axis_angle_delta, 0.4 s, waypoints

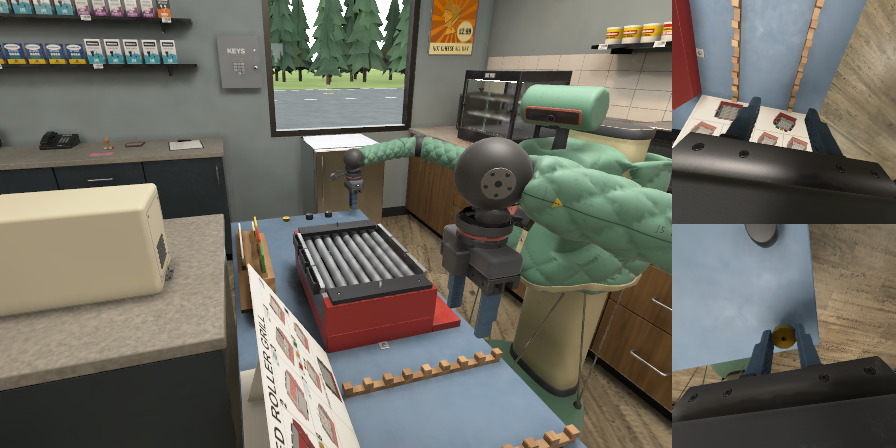R 543 -544 43, 0 0 -100, 0 -100 0, 29. L 732 533 282, 0 0 -100, 2 100 0, 59. Base. Camera 1038 898 613, -26 -88 -40, -96 28 0

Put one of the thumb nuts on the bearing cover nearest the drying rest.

right position: 3.6 14.0 8.2; rotation: -0.40 0.76 0.51 0.2; gripper: 0.0
left position: 0.0 0.1 -0.1
base: 0.0 0.0 0.0
